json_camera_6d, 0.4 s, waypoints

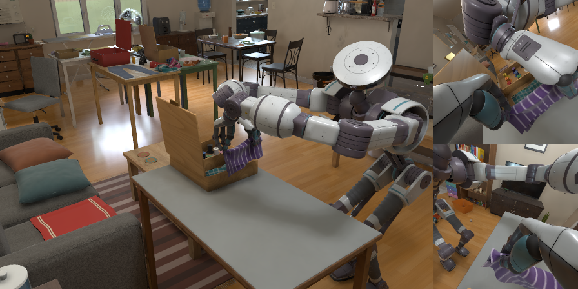R 175 -14 1780, 26 80 54, 59 31 -75, 0, tips 22 47 154, 30 63 155, 6 59 154. L 35 9 1683, 2 92 38, 58 30 -76, 0, tips 21 -55 150, 30 -67 153, 6 -67 153. Base. Camera 915, -3 -92 -40
{"right": {"position": [0.175, -0.014, 1.780], "rotation": [0.767, -0.511, 0.389, 0.586, 0.308, -0.749], "gripper": 0.000, "thumb": [0.022, 0.047, 0.154], "index": [0.030, 0.063, 0.155], "middle": [0.006, 0.059, 0.154]}, "left": {"position": [0.035, 0.009, 1.683], "rotation": [0.813, -0.237, 0.531, 0.581, 0.303, -0.755], "gripper": 0.000, "thumb": [0.021, -0.055, 0.150], "index": [0.030, -0.067, 0.153], "middle": [0.006, -0.067, 0.153]}, "base": [0.000, 0.000, 0.000]}

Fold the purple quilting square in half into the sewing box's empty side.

{"right": {"position": [0.153, -0.029, 1.807], "rotation": [0.766, -0.512, 0.388, 0.586, 0.311, -0.748], "gripper": 0.000, "thumb": [0.023, 0.068, 0.146], "index": [0.029, 0.048, 0.149], "middle": [0.006, 0.054, 0.151]}, "left": {"position": [0.013, -0.006, 1.709], "rotation": [0.813, -0.235, 0.533, 0.582, 0.304, -0.754], "gripper": 0.000, "thumb": [0.023, -0.063, 0.147], "index": [0.029, -0.060, 0.150], "middle": [0.006, -0.065, 0.152]}, "base": [0.000, 0.000, 0.000]}
